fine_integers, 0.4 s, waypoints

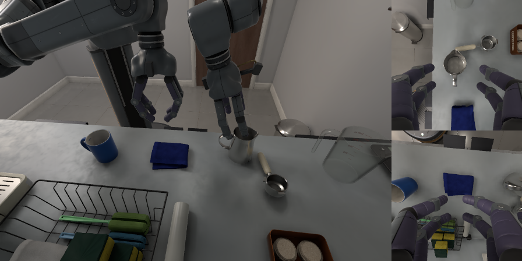R 671 -114 190, 13 -12 -98, 64 77 -1, 30, tips 22 -28 174, 22 22 173, -22 22 173, -22 -22 173. L 813 55 167, 24 24 -94, 70 -72 -1, 98, tips 22 58 176, 22 -59 176, -22 -59 176, -22 58 176. Camera 1064 -288 510, -58 44 -68, 62 78 -2
67097,-11434,19036,10018,27988,-1013,3042,2211,-2777,17404,2211,2185,17323,-2211,2185,17323,-2211,-2229,17322,81263,5527,16713,-27541,-11133,-4700,9768,2211,5833,17585,2211,-5855,17633,-2211,-5855,17633,-2211,5764,17631

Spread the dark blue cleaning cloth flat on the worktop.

67592,-10805,17036,10726,27530,-1108,4497,2211,-3198,17564,2211,3238,17554,-2211,3238,17553,-2211,-3184,17552,81508,5844,16113,-27426,-11406,-4858,9816,2211,5813,17615,2211,-5896,17631,-2211,-5897,17631,-2211,5804,17629
